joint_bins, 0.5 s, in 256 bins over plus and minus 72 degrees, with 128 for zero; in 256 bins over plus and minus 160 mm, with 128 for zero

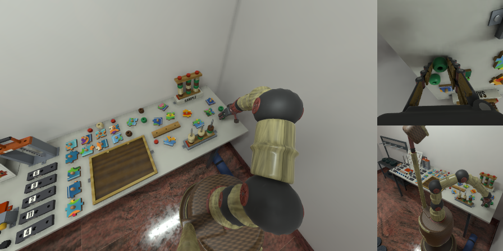R joints 24 0 62 77 35 24 -63, 619 -197 33, 41 6 -91, -14 99 1, 42. Torso joints 88. Base. Head -9 56. Camera 47 178 828, 55 -9 -83, -16 -99 0

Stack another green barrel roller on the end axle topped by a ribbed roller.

127 117 124 134 117 135 141 62 128 128 128 128 128 128
